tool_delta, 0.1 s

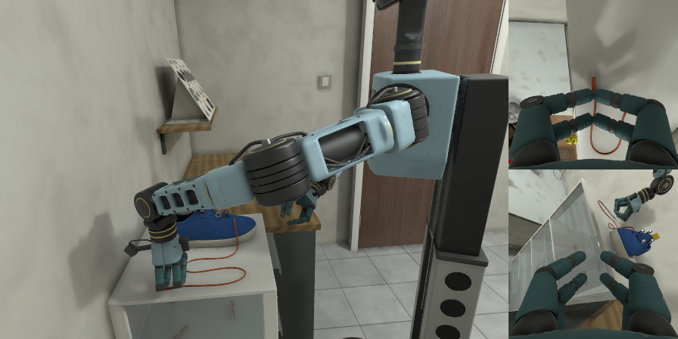R 96 491 923, -65 31 -69, -59 -78 21, 19, tips 19 -18 131, 19 18 131, -19 18 131, -19 -18 131. L -209 489 605, 6 100 1, -9 0 100, 0, tips 19 7 109, 19 -7 109, -19 -7 109, -19 7 109. Base. Camera 500, -2 33 95, 100 5 0

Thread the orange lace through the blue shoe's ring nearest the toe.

R500500500t500500500i500499500m500499500r500501500 L500500500500500500512t500506500i500494500m500494500r500508500 B500500500
